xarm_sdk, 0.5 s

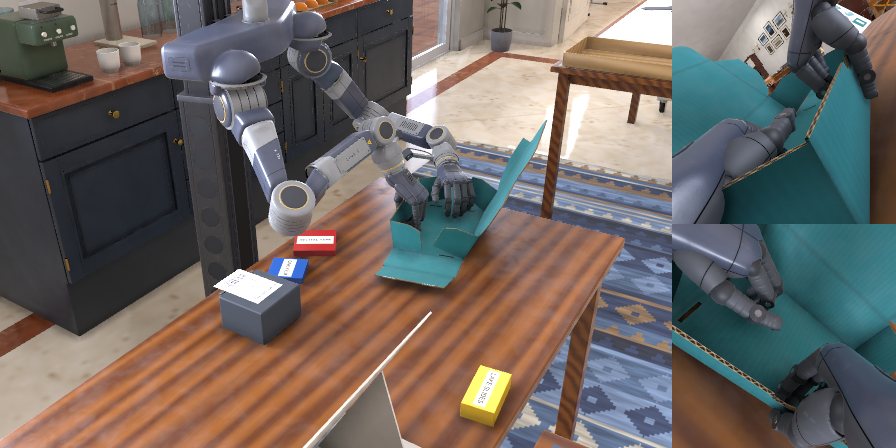R 443 -99 787, -20 1 -98, 98 -2 -20, 1, tips 15 39 123, 21 55 125, 4 55 125, -13 54 122, -28 90 109. L 532 -3 765, 18 -48 -86, -40 76 -51, 0, tips 60 -93 84, 23 -58 116, 6 -65 122, -12 -57 116, -31 -56 103. Base. Camera 820 -1569 1596, -31 82 -48, 94 34 -3
right.set_servo_cartesian([443.4, -98.8, 786.9, -168.3, -0.2, 88.6])
right.set_gripper_position(5)
right.move_thumb(15.2, 39.5, 123.5)
right.move_index(20.7, 54.8, 125.3)
right.move_middle(4.2, 55.4, 125.0)
right.move_ring(-12.7, 54.0, 121.7)
right.move_little(-28.3, 90.3, 108.9)
left.set_servo_cartesian([532.1, -2.6, 765.2, -149.2, -3.2, -154.4])
left.set_gripper_position(0)
left.move_thumb(60.0, -93.4, 83.9)
left.move_index(22.6, -58.1, 115.9)
left.move_middle(5.7, -64.7, 121.8)
left.move_ring(-11.7, -57.3, 116.3)
left.move_little(-31.5, -55.7, 103.3)
base.move(0.0, 0.0, 0.0)

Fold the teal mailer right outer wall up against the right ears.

right.set_servo_cartesian([445.6, -98.8, 780.1, -168.1, -0.2, 88.6])
right.set_gripper_position(0)
right.move_thumb(18.2, 64.5, 111.5)
right.move_index(19.8, 38.8, 118.3)
right.move_middle(4.3, 47.1, 121.4)
right.move_ring(-11.6, 49.4, 119.8)
right.move_little(-27.7, 87.0, 110.1)
left.set_servo_cartesian([532.2, -2.2, 749.4, -150.8, -4.1, -154.5])
left.move_thumb(59.9, -93.3, 84.0)
left.move_index(22.6, -57.5, 115.8)
left.move_middle(5.2, -60.2, 122.5)
left.move_ring(-11.8, -55.7, 116.7)
left.move_little(-31.5, -56.2, 103.2)
base.move(-0.1, 0.0, 0.0)
